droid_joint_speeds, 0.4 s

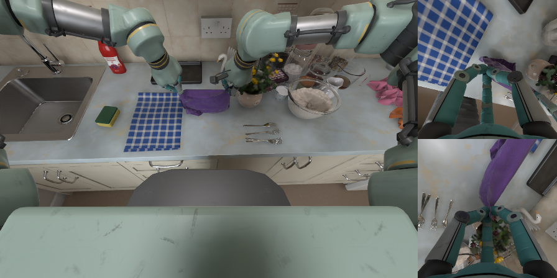R joints 102 29 -104 108 104 -81 105, 538 -78 1082, 31 13 -94, 95 -3 30, 0, tips 0 -3 146, 6 8 148, -6 3 149. L joints 114 31 -121 109 -110 63 36, 540 114 1082, 30 -15 -94, 85 -40 34, 0, tips 0 6 146, 10 -2 148, -4 -3 146. Torso joints 467. Base. Head 0 60. Camera 94 0 1485, 50 0 -87, 0 -100 0

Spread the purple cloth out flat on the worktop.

[-0.10, 0.05, -0.05, 0.14, 0.00, 0.04, 0.04, 0.60, 0.000, 0.000, 0.000, 0.000, 0.000, 0.000, 0.000, 0.000, 0.000, -0.09, -0.04, -0.06, 0.12, 0.00, -0.02, 0.13, 0.64, 0.000, 0.000, 0.000, 0.000, 0.000, 0.000, 0.000, 0.000, 0.000, 0.000, 0.000, 0.000, 0.000, 0.00, 0.00]
